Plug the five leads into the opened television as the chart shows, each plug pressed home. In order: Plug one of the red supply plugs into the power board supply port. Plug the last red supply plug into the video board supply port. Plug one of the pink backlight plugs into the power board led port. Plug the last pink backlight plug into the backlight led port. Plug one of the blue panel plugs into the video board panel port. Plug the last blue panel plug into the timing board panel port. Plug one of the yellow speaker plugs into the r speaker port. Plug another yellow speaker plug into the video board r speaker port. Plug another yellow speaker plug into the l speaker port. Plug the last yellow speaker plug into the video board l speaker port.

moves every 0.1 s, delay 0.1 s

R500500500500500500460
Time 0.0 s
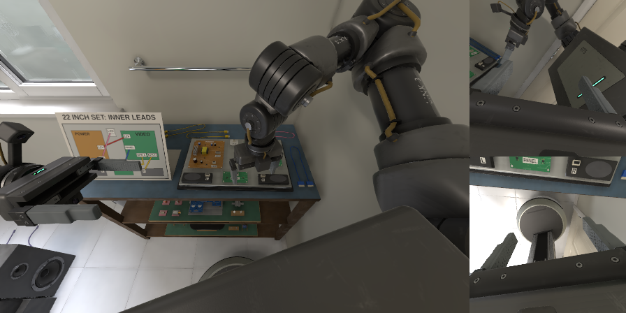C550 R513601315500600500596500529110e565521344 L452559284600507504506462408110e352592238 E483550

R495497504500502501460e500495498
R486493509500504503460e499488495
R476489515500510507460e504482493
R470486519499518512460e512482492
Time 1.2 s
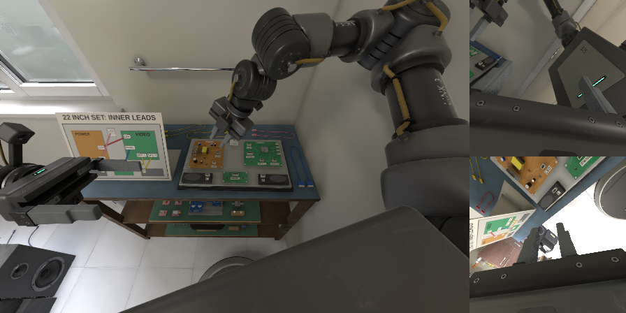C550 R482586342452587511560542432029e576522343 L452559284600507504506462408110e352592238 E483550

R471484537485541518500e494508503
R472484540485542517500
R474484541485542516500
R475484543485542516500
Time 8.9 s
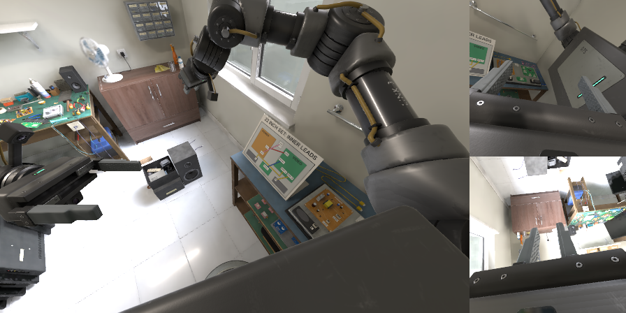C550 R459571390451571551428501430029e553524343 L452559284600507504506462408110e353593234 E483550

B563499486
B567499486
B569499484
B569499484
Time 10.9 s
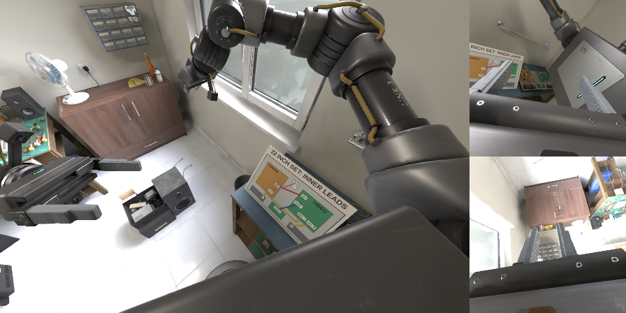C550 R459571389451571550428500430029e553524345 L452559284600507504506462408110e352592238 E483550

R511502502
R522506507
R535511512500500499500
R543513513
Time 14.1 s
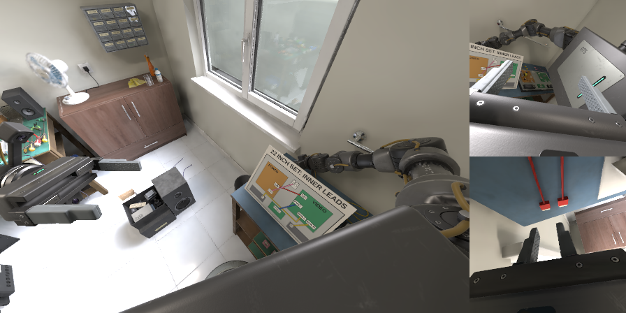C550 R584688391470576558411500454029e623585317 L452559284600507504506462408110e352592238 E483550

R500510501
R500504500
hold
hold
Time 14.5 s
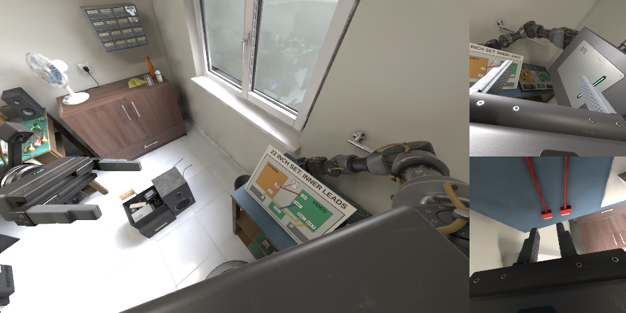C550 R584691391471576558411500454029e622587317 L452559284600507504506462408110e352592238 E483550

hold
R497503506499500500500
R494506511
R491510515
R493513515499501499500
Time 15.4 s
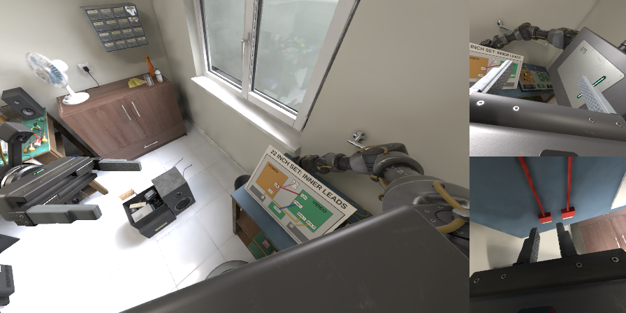C550 R580699399471578556411500454029e610596322 L452559284600507504506462408110e352592238 E483550

R500511502
R500509501
hold
hold
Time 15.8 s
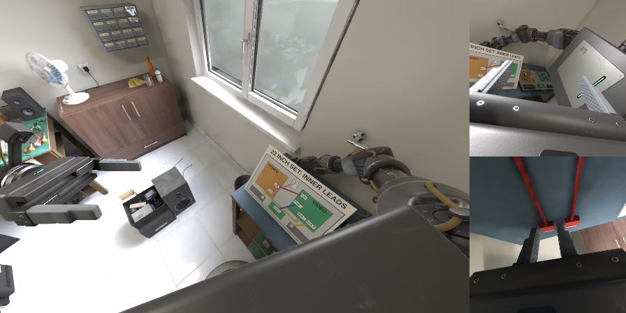C550 R580703400471578556411500454029e607599322 L452559284600507504506462408110e352592238 E483550

hold
R500500500500500500471
hold
hold
hold
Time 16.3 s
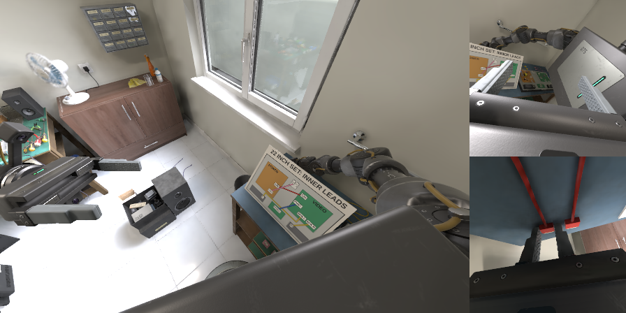C550 R580703400471578556411500454021e607599322 L452559284600507504506462408110e352592238 E483550

R501499498
R507492493
R515485486
R525480478500502501500
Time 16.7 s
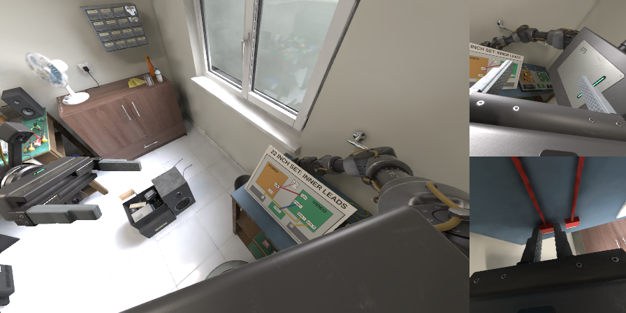C550 R583700397472578556411500454021e612596321 L452559284600507504506462408110e352592237 E483550

R532478472500504502500
R539476466500510506500
R543475461500516510500
R545477458500522515500e540475464
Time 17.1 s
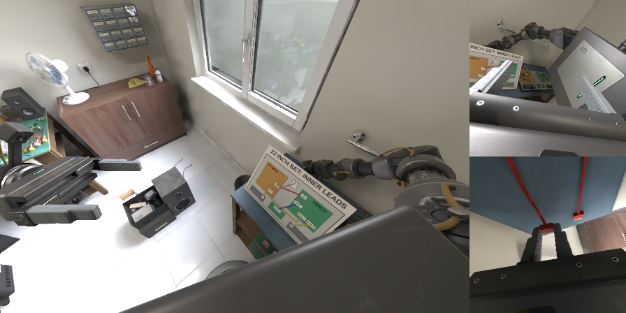C550 R597691384474576560406494467021e629586310 L452559284600507504506462408110e352592238 E483550

R545478458500527518500
R543480459500531521500
R541482459499533523500
R538484460499534525500
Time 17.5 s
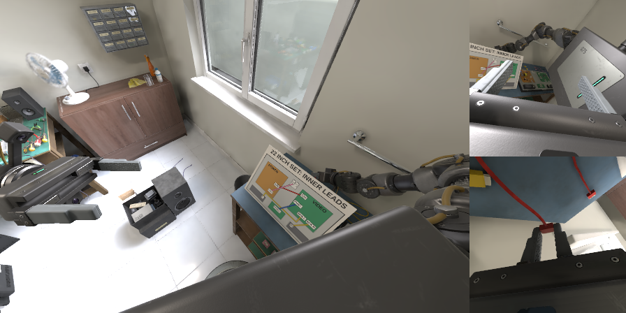C550 R614683367480570569406468506021e641577297 L452559284600507504506462408110e352592238 E483550

R537485460499535526500
R536487459499537528500
R534488460500537529500
R531490460500537530500
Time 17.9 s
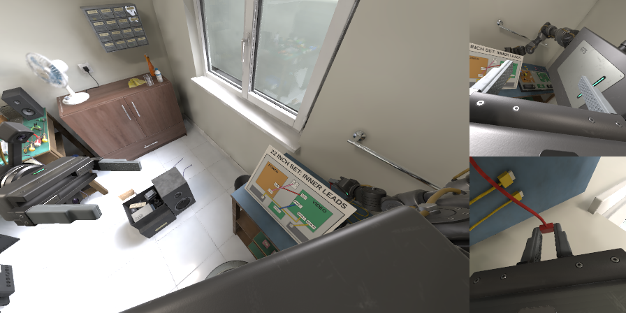C550 R628677352491565575437438547021e646571288 L452559284600507504506462408110e352592238 E483550

R530490460500538530500
R527492461500538530500
R527493460500538531500
R524494460501538531500
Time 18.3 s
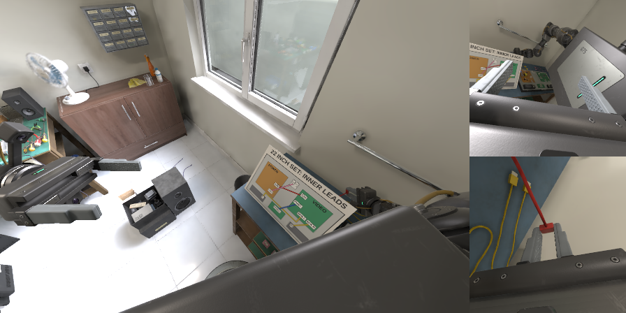C550 R641673334505565576506424564021e649567284 L452559284600507504506462408110e352592238 E483550

R522494460502539530500
R520495460503540529500
R517497460504539528500
R515499459505540527500
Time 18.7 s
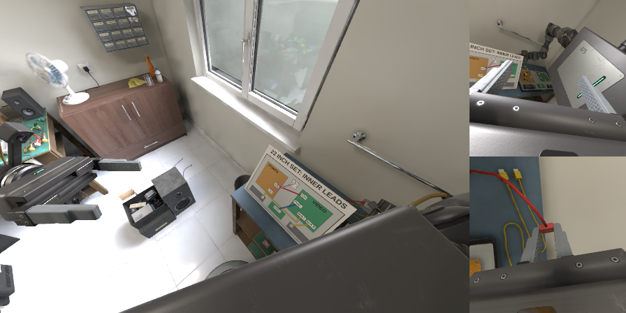C550 R648671319518566573560434545021e650567281 L452559284600507504506462408110e352592238 E483550

R513500458505540526500
R510500457507541525500
R508501458508540523500
R504503464508534518500
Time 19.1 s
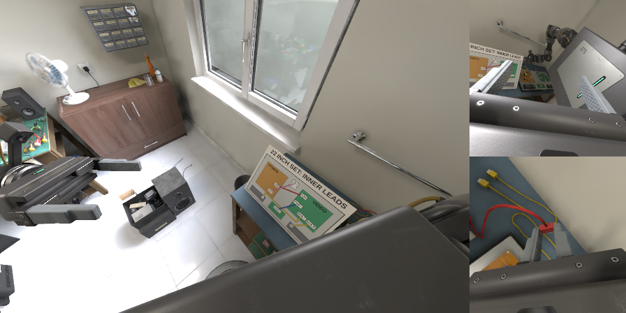C550 R652671302533569564591459496021e650570279 L452559284600507504506462408110e352592238 E483550

R502503472507525512500
R499504476506521509500
R499504477506519508500e502511483
R498504480505517507500e503508473
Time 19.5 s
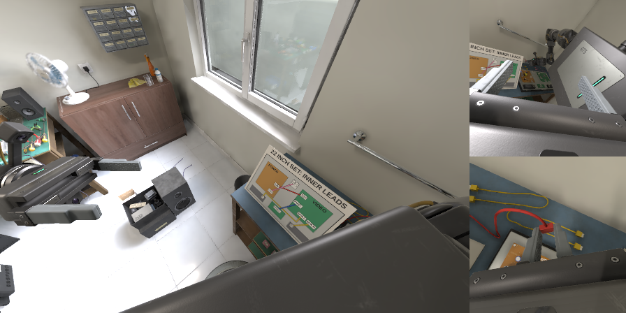C550 R652672292543569558590475464021e649576275 L452559284600507504506462408110e352592238 E483550

R498503481505514505500e505505467
R497503483505512504500e503507468
R497503484505512504500e501507468
R497504484505512504500e500508469
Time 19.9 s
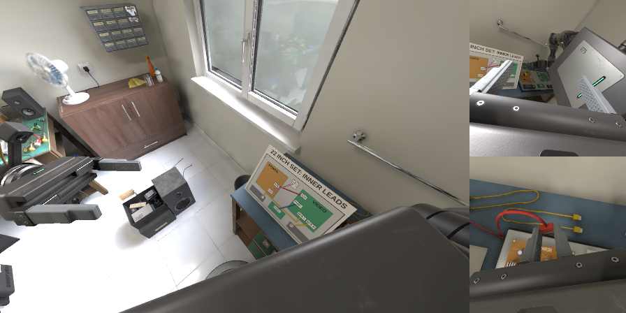C550 R651674285549568554583484446021e650578262 L452559284600507504506462408110e352592238 E483550

R496504485505511504500e499508470
R492507478506513504500e496513455
R485513465508517505500e486523429
R480518456509518504500e476531415
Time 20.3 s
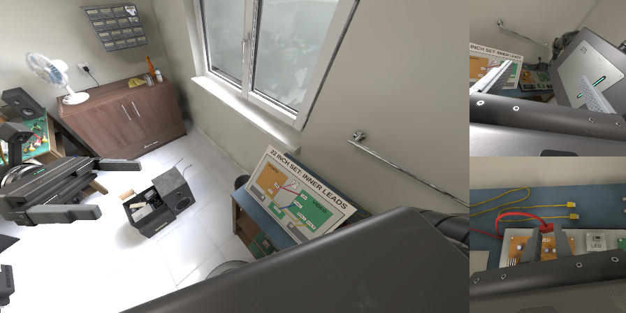C550 R648677275554568550571494430021e648584244 L452559284600507504506462408110e352592237 E483550

R478519459507513503500e470528422
R479517469e471521441
R482514478e475514457
R488511487500500500500e483509473
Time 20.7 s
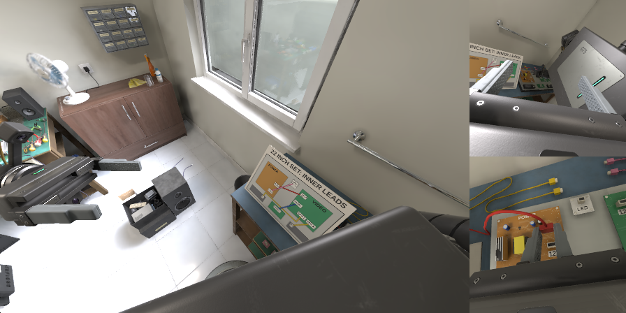C550 R640684263559566547563500422021e637593219 L452558284600507504506462408110e352592238 E483550

Re491504487
hold
R500500500
hold
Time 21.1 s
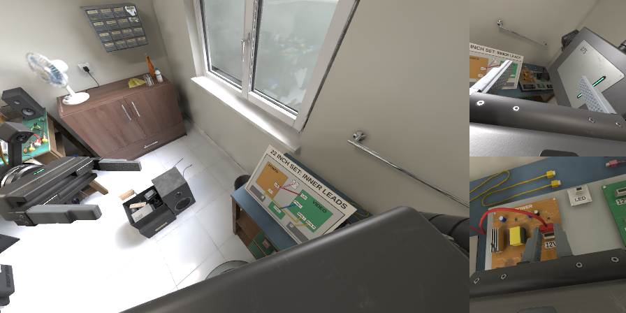C550 R639685261559566547563500422021e635594215 L452559284600507504506462408110e352593238 E483550

hold
hold
hold
hold
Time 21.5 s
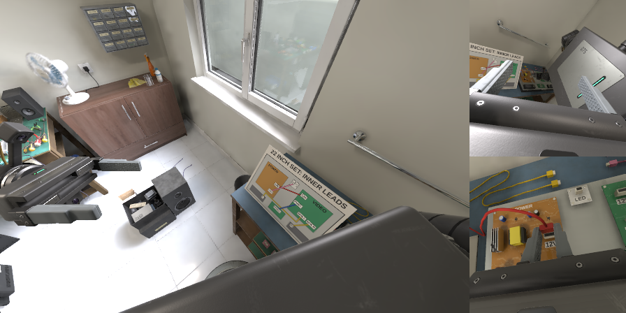C550 R639685261559566547563500422021e635594215 L452559284600507504506462408110e352592238 E483550

hold
hold
hold
R499502500
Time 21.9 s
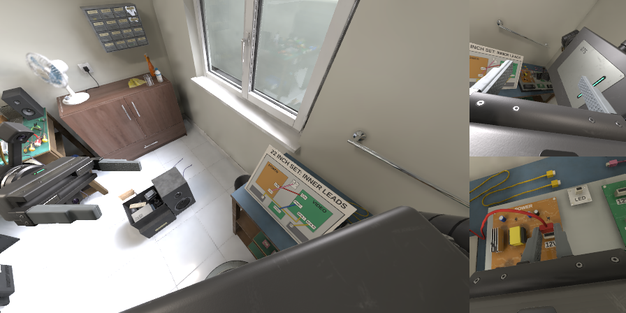C550 R639685261559566547563500422021e635594215 L452559284600507504506462408110e352592238 E483550

R499505501500501500500e495504494
R499507501e493504491
R499507500e493504492
R499507499e495504496
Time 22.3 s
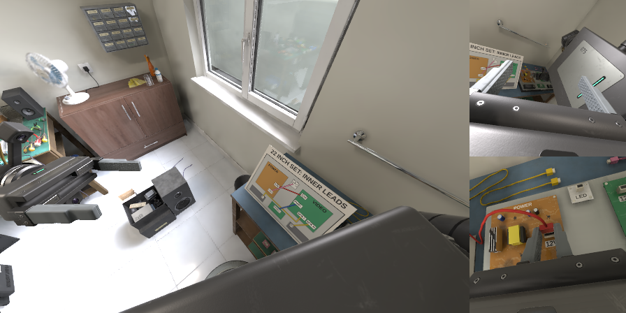C550 R638688261559566547562500422021e633596213 L452559284600507504506462408110e352592238 E483550

R500507499e497504498
R500507500
R500507500
R500508500
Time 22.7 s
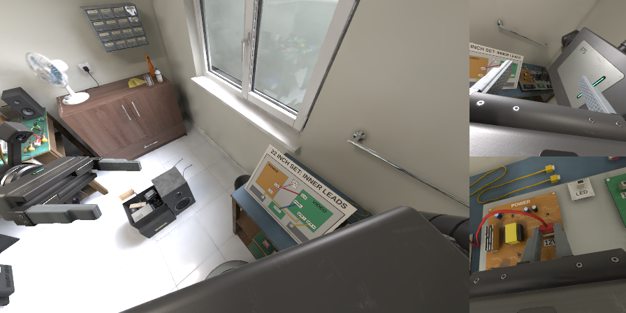C550 R638690261559565547562500422021e631597212 L452558284600507504506462408110e352592238 E483550

R500509500
R500508500
R500505500
R500503500
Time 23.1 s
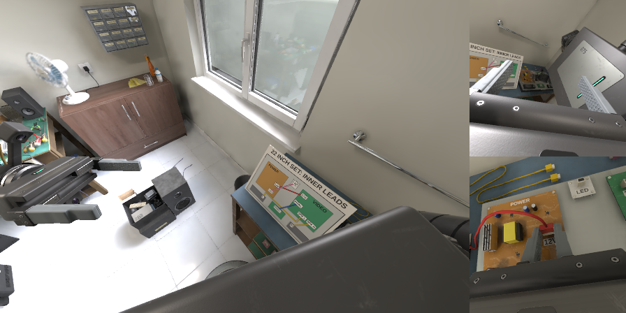C550 R639691261560564548562500421021e631598212 L452559284600507504506462408110e352592238 E483550

R500500500
R500499500
hold
hold
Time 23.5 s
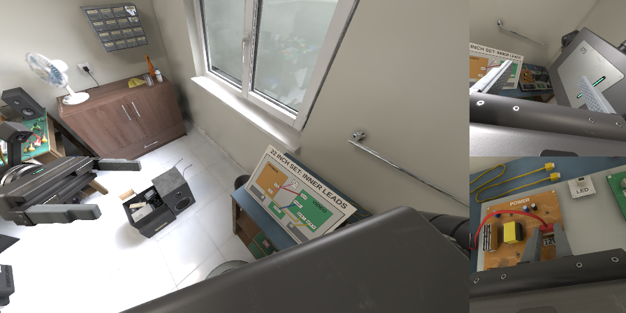C550 R638691261559566547562500422021e631597212 L452558284600507504506462408110e352592238 E483550

hold
hold
hold
hold
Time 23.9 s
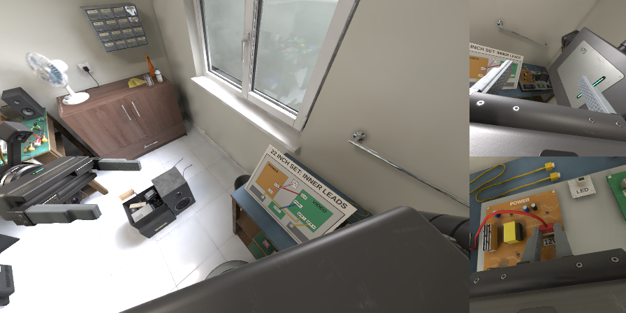C550 R638691261559566547562500422021e631597212 L452558284600507504506462408110e352592238 E483550

hold
hold
hold
hold
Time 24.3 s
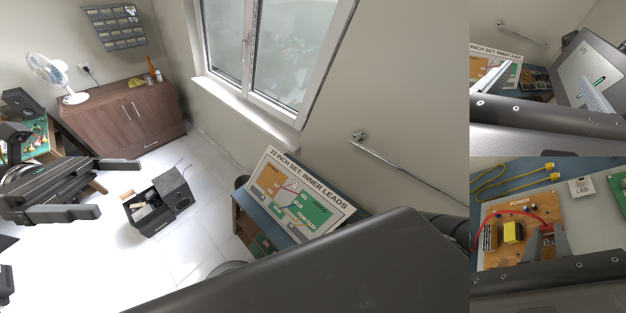C550 R638691261559566547562500422021e631597212 L452558284600507504506462408110e352592238 E483550

hold
hold
hold
R500499500500500500515
R500499500500500500513
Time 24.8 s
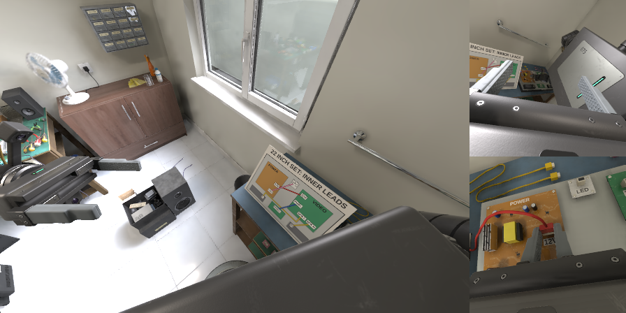C550 R638691261559566547562500422021e631597212 L452558284600507504506462408110e352592238 E483550

hold
hold
hold
hold
R498497498
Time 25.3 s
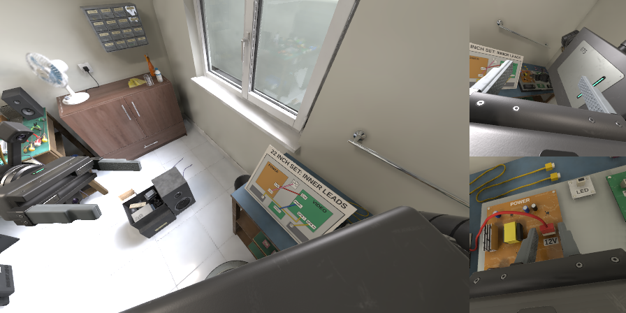C550 R638690261559566547562500422034e631597212 L452558284600507504506462408110e352592238 E483550

R491490493e493496485
R484481488e486491472
R479472485e481487463
R479467494499496500500e494483479
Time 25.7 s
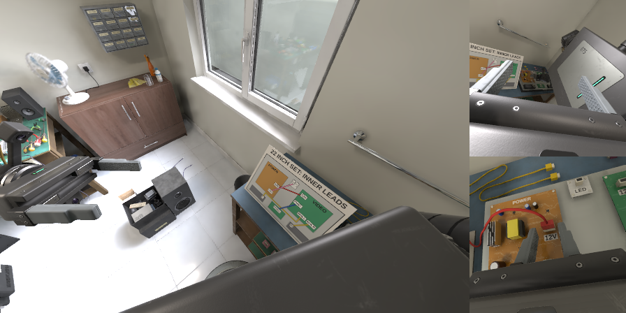C550 R634686258559566546562500422034e627594203 L452559284600507504506462408110e352593238 E483550

R481468514496488503500e525479519
R486474533493479505500e552474562
R491483540491471507500e560466589
R493490537491466506500e550462595
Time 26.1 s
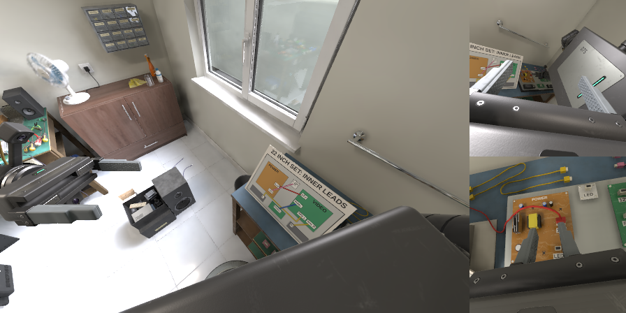C550 R626673266542573553579499439034e642584220 L452559284600507504506462408110e352593238 E483550

R492492533493462504500e536463594
R490491530496461502500e522469588
R490492529499461500500e511476578
R492493529502460499500e503481565
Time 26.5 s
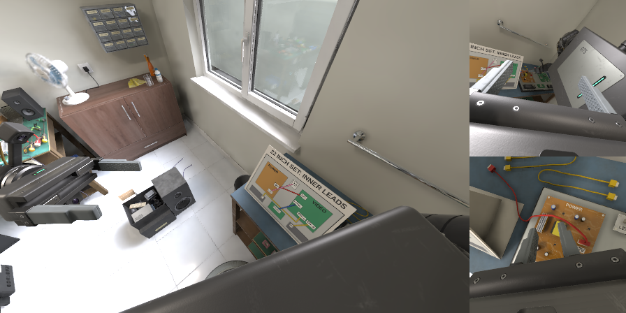C550 R623670277513578561598499481034e652571255 L452559284600507504506462408110e352593238 E483550

R494493529505459497500e499484551
R495494528508459495500
R494494527511461492500
R493493526514461490500
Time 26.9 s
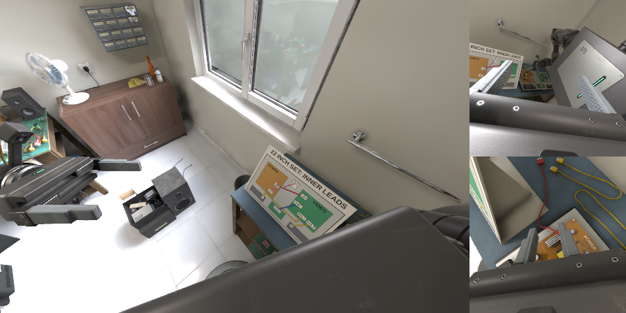C550 R621668288481573565593493536034e652565270 L452559284600507504506462408110e352592237 E483550

R493493526518461488500
R495495526520462487500
R496496526523463485500
R497496526524465483500
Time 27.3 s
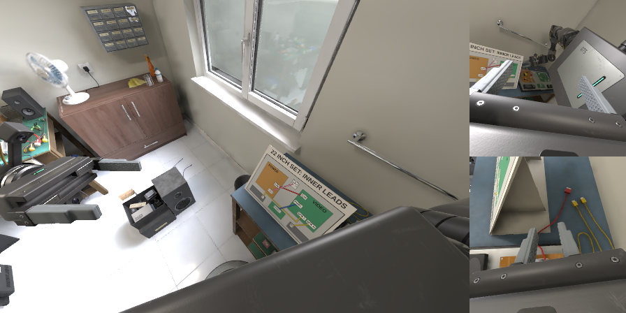C550 R618665300455561565553460575034e652565274 L452559284600507504506462408110e352592238 E483550

R496496525527466480500
R496497524528468478500
R497498523530469477500
R498499523530470475500
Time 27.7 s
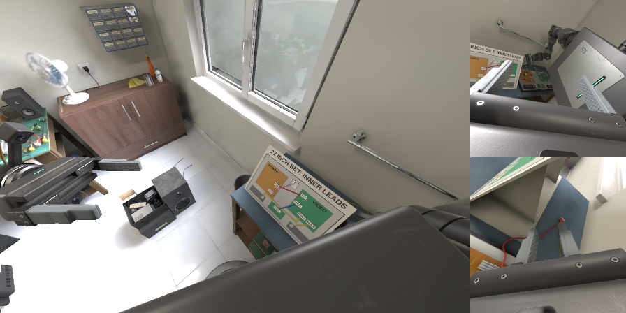C550 R617664309443553563509428568034e651567274 L452559284600507504506462408110e352592238 E483550

R498500522530471473500
R498501522531472471500
R499502522531473470500
R499504520530473469500
